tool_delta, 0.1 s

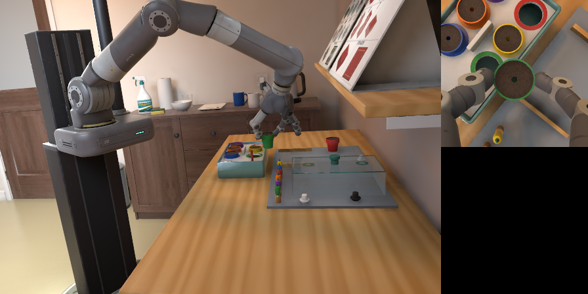R 141 291 1221, -23 87 44, 91 2 42, 47, tips 0 -36 176, 30 111 168, 0 34 178, -30 110 168. Base. Camera 422, -2 26 97, 100 9 0

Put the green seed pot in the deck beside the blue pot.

R509467509513500480485t500503499i500505496m500495499r500499501 B500500500
